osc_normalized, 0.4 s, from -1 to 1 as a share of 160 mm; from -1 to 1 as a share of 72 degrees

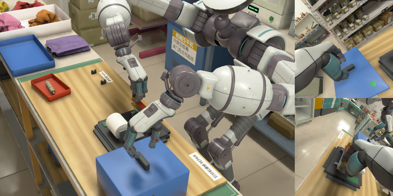R 666 71 986, -1 -1 -100, 2 100 -1, 16, tips 23 40 152, 29 75 154, 5 78 154. L 844 404 1047, 0 0 -100, -100 5 0, 42, tips 21 -26 153, 30 -89 154, 6 -89 154. Base. Camera 1303 1100 1815, -46 -68 -57, -84 54 3

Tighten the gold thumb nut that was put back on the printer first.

[0.004, -0.001, -0.004, -0.005, -0.004, -0.089, 0.98, 0.023, 0.010, -0.006, 0.000, 0.000, 0.000, 0.004, 0.005, 0.002, 0.000, 0.000, 0.000, 0.000, 0.000, 0.000, 0.28, 0.000, 0.000, 0.000, 0.000, 0.000, 0.000, 0.000, 0.000, 0.000, 0.000, 0.000, 0.000]
